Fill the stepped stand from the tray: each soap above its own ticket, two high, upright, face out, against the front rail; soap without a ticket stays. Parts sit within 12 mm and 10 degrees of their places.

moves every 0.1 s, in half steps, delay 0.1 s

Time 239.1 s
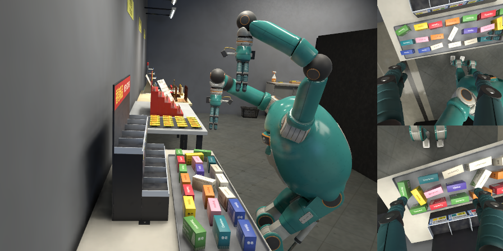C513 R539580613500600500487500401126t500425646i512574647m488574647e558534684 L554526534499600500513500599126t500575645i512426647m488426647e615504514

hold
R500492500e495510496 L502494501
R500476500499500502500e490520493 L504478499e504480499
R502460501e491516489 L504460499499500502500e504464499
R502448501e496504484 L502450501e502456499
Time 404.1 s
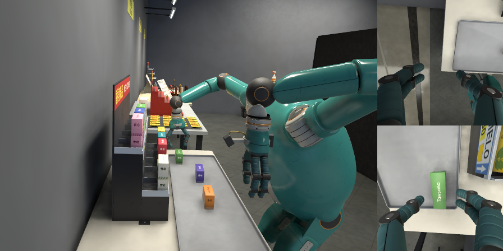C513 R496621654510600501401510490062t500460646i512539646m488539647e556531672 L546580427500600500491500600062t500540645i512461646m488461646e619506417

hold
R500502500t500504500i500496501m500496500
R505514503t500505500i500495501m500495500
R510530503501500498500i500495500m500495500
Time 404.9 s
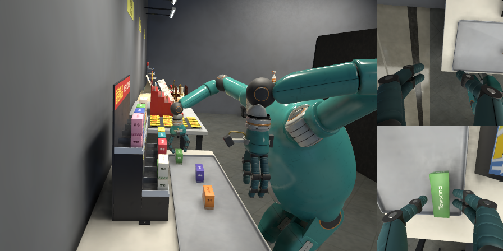C513 R498631655511599501401511490046t500468646i512531647m488531647e553534671 L546580427500600500491500600062t500540645i512461646m488461646e619506417

R500520500t500506500i500494500m500495500
R500512500t500506500i500494500m500495500
Rt500506500i500494500m500495500
Rt500506500i500494500m500495500
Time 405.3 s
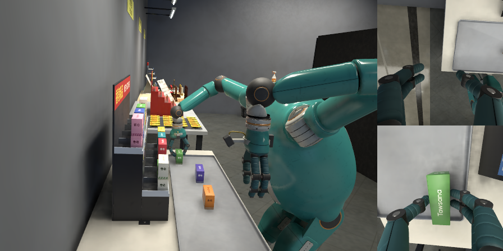C513 R498634655511599501401511490034t500474646i512525647m488526647e552535671 L546580427500600500491500600062t500540645i512461646m488461646e619506417

Rt500501500i500499500m500495500
Rt500505498i500497499m500498499
R500496500t500508497i500495498m500496498
R500476500500498500500t500512496i500493498m500494498
R500450496500496500500t500510497i500492498m500493498
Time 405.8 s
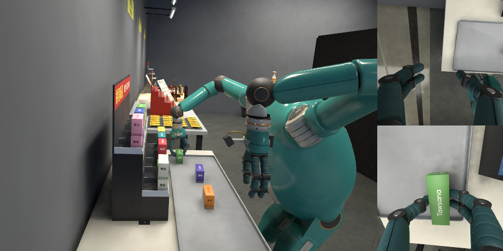C513 R498633655511599501401511490032t500475646i512525647m488525647e553535671 L546580427500600500491500600062t500540645i512461646m488461646e619506417

R504428477500480500500
R510420453500462500500
R515430428500448500500
R520448408500438500500e492482491
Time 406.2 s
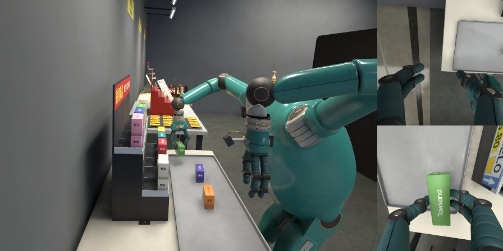C513 R500618648510599503405510471032t500476645i512525647m488525647e557530672 L546580427500600500491500600062t500540645i512461646m488461646e619506417

R522464395500432500500
R524474392500430500500
R526482393501428498500
R526482393500426500500
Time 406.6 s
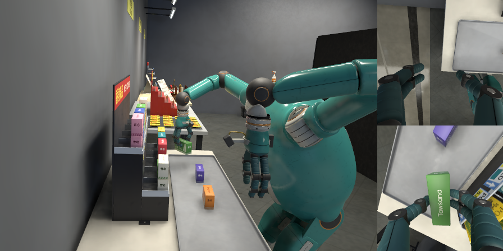C513 R504611625507599508432511428032t500476645i512525647m488525647e550528668 L546580427500600500491500600062t500540645i512461646m488461646e619506417

R526480397498426499500
R526480397498424499500e445486460
R527478398498424499500
R526476400500424500500
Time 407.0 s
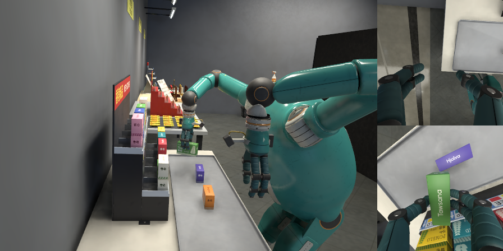C513 R510606602501599511482511402032t500476645i512525647m488525647e538526659 L546580427500600500491500600062t500540645i512461646m488461646e619506417

R528476401500422500500
R528476401498422499500
R526474400498424499500
R524472401500424500500e449480416
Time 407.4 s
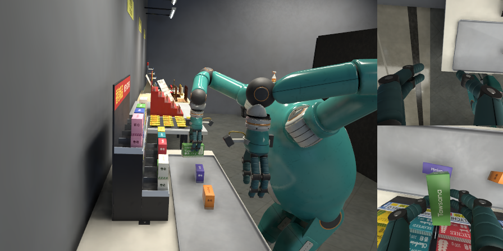C513 R515601580495599510540511409032t500476645i512525647m488525647e525524644 L546580427500600500491500600062t500540645i512461646m488461646e619506417

R515472400500424500500e454480410
R501472400498426499500e461488414
R475474401498428499500e467494420
R451476408500430500500
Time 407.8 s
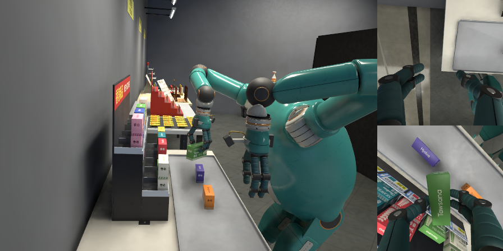C513 R517595558491599506583511445032t500476645i512525647m488525647e516521625 L546580427500600500491500600062t500540645i512461646m488461646e619506417

R428482425500432500500
R409488442498434499500
R397490458497440501500
R398494470499450502500e490516474
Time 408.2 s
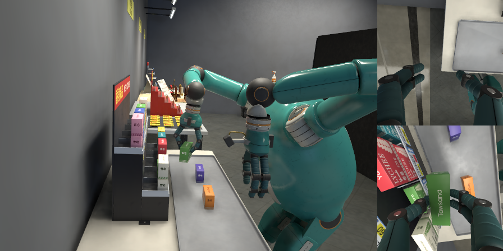C513 R500591543490600501599510492032t500476645i512525647m488525647e511525615 L546580427500600500491500600062t500540645i512461646m488461646e619506417

R414496481499470502500
R435498489
R465500496
R488500500
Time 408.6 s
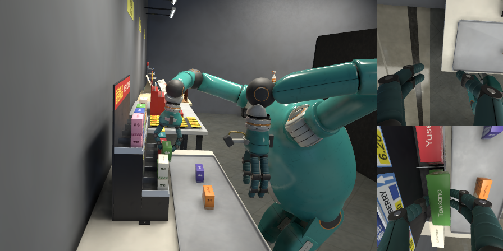C513 R483591539490600499599510510032t500476645i512525647m488525647e510527611 L546580427500600500491500600062t500540645i512461646m488461646e619506417

hold
hold
R495508502503502499500
R492516502504504497500t500507498i500493498m500494498
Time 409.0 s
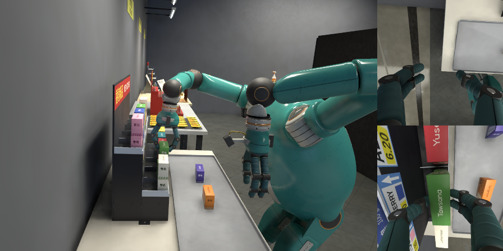C513 R482591539490599499599510510032t500476645i512525647m488525647e510528610 L546580427500600500491500600062t500540645i512461646m488461646e619506417

R495520502t500506499i500494498m500494499
R500518500t500505499m500495499
R503514499500502500500
R502510501i500495499m500496499
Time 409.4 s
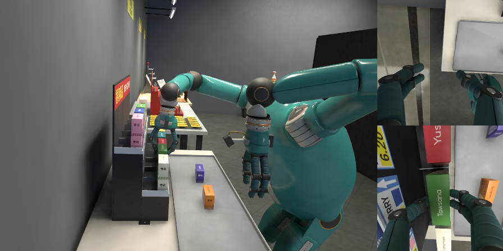C513 R481595539491600501599509508032t500475646i512524647m488525647e509530610 L546580427500600500491500600062t500540645i512461646m488461646e619506417

R502504501
hold
hold
Rt500504499i500496499m500497499
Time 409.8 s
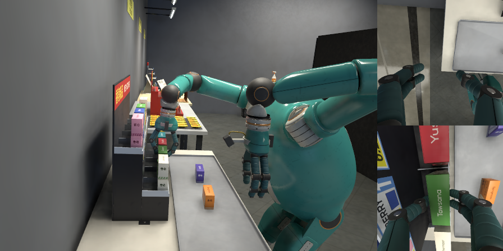C513 R482596540491600501599509508033t500475646i512525647m488525647e509530610 L546580427500600500491500600062t500540645i512461646m488461646e619506417

R500498500t500501500i500499500m500499500
Rt500499500i500501500m500501500
R500494500t500498500i500502500m500502500
R500480500t500497500i500504500m500504500
R500462500t500496500i500505500m500505500
R503440499t500488500i500511500m500512500e508466498
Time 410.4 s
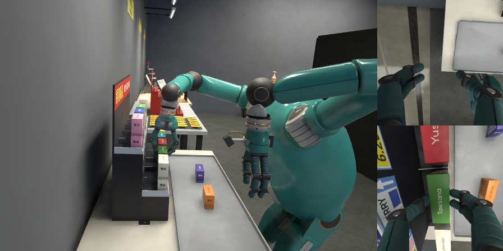C513 R482593540491600501599509508038t500472646i512527647m488528647e510528610 L546580427500600500491500600062t500540645i512461646m488461646e619506417

R507428499t500488500i500511500e511458497
R523442497
R542470494t500496499
R565506491502500497500
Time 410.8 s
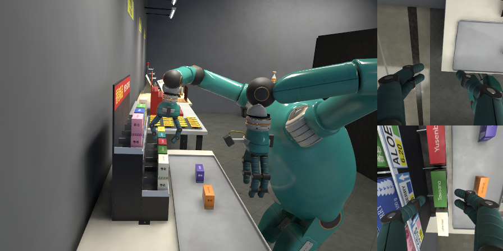C513 R485580539491600500599509508060t500461646i512538647m488538647e512521610 L546580427500600500491500600062t500540645i512461646m488461646e619506417

R579534490502500492500
R582554489500502488500e494516494
R575564489500502488500e492522493
R568572490500502488500e490532490
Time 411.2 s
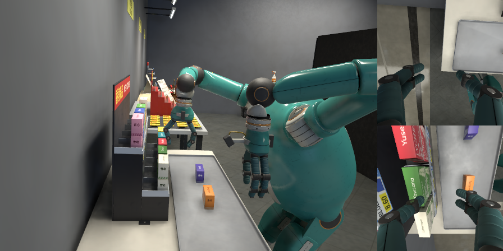C513 R502588536497600501600503507061t500460645i512539647m488538647e511524609 L546580427500600500491500600062t500540645i512461646m488461646e619506417

R563578490498502487500e488542489
R560578490499502486500e488544484
R562578491501502487500
R564572488500500491500
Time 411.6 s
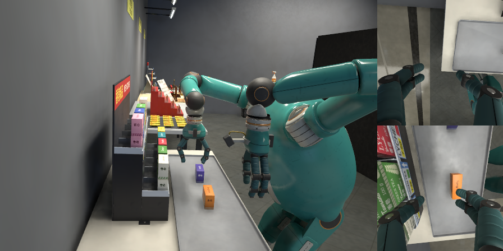C513 R516605534506600501600494505061t500460645i512539647m488538647e508534606 L546580427500600500491500600062t500540645i512461646m488461646e619506417

R565566486499500493500
R557554489498502495500
R543538492
R525520496
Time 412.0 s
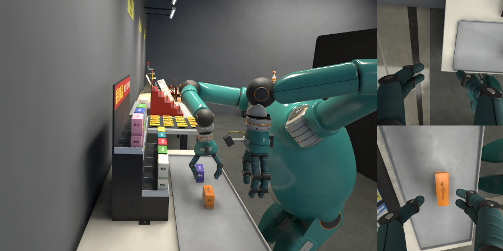C513 R529618531510599501599490504061t500460645i512539647m488538647e507542601 L546580427500600500491500600062t500540645i512461646m488461646e619506417

hold
hold
hold
hold
R494516499t500504500i500496500m500496500
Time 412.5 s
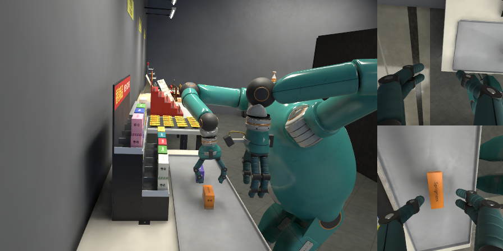C513 R531620531510599500599489504061t500460645i512539647m488538647e507542600 L546580427500600500491500600062t500540645i512461646m488461646e619506417

R490534497500498500500t500505500i500495500m500495500e499514493
R490546497t500505500m500495500
R492548498t500505500i500495500m500495500
R497542501t500505500i500495500m500495500
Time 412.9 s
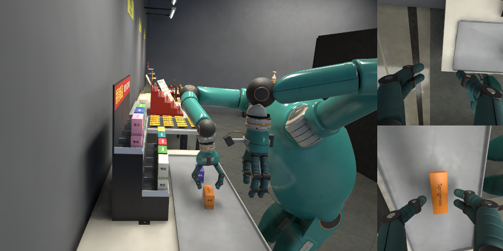C513 R529629531511599501599489505052t500465645i512534647m488534647e507547599 L546580427500600500491500600062t500540645i512461646m488461646e619506417

R500532500t500505500i500494500m500495500
R500520500t500505500i500494500m500495500
R500512500t500505500i500494500m500495500
Rt500505500i500494500m500495500
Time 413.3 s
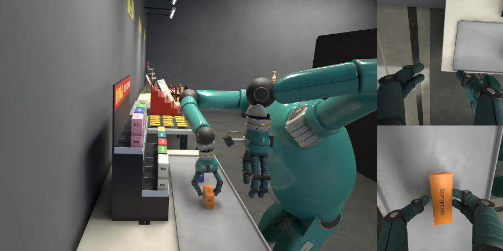C513 R529634531510599501599489505040t500471645i512528647m488528647e507550598 L546580427500600500491500600062t500540645i512461646m488461646e619506417

Rt500505500i500494500m500495500
Rt500505500i500494500m500495500
Rt500500499i500499500m500495500
Rt500503499i500497499m500498499
Rt500506498i500495498m500496498
R500496500t500511497i500492497m500495498
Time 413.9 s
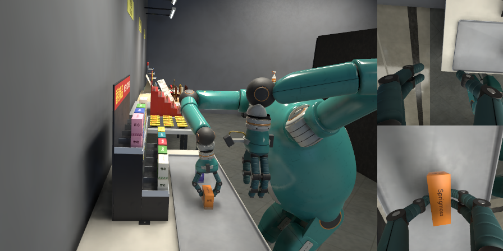C513 R529634531510599501599490505033t500473645i512524647m488524647e507550598 L546580427500600500491500600062t500540645i512461646m488461646e619506417

R500474500i500493498
R498446503500504500500
R487418518500526500500m500494499
R476404535500550500500t500509498e508434559
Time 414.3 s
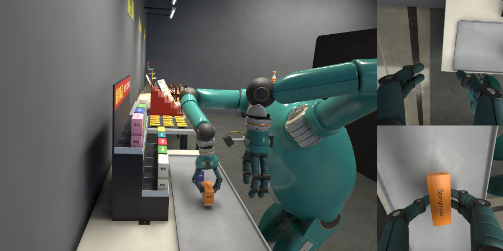C513 R529626531510599500599490502032t500475645i512523647m488524646e507544602 L546580427500600500491500600062t500540645i512461646m488461646e619506417

R464410556501564498500e515434580
R455420567501572498500e523442593
R451432575501576498500e532454598
R449436579502580501500e540456596
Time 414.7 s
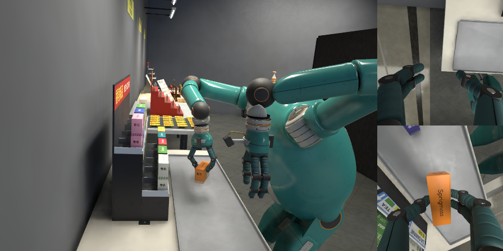C513 R520607544509599495588489454032t500475645i512523647m488524647e512531622 L546580427500600500491500600062t500540645i512461646m488461646e619506417

R451442578502580501500e544466589
R453442575500580500500e547468579
R454440573501582498500e551468572
R455434571501584498500e552466562
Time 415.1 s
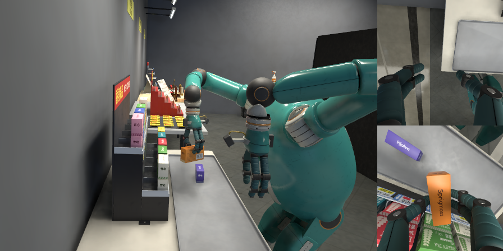C513 R510594561505599490545489411032t500475645i512523647m488524647e522523641 L546579427500600500491500600062t500540645i512461646m488461646e619506417

R462432568503584499500e549470551
R464426564502584501500e549470544
R466424564502584501500e547472538
R466422564502584501500e542476531
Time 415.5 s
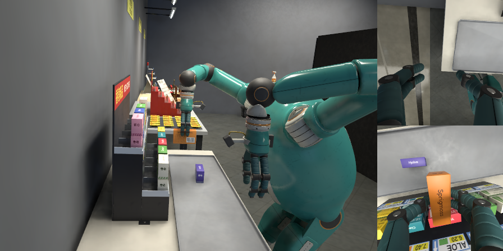C513 R501578576498599489483489402032t500475645i512523647m488524647e534517651 L546580427500600500491500600062t500540645i512461646m488461646e619506417

R462422559500582500500e533478519
R453424554500582500500e523478508
R436430549502582501500e504482493
R419440542502578501500e488482477
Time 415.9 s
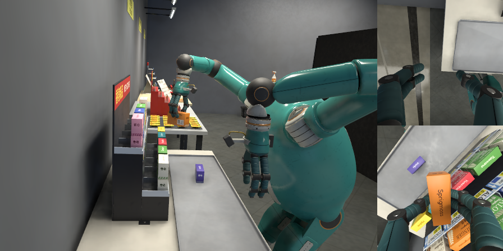C513 R492562589493599492429489430032t500475645i512523647m488524647e538513653 L546580427500600500491500600062t500540645i512461646m488461646e619506417

R403454533500574500500e471484461
R393468522500570500500e459486447
R387480512502556501500e450492435
R387490505502540501500e446496424
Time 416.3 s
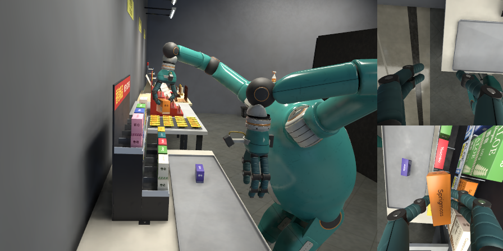C513 R471552595490599497403490478032t500475645i512523647m488524647e530510642 L546579427500600500491500600062t500540645i512461646m488461646e619506417

R405502502502522501500
R430504497
R463502497
hold
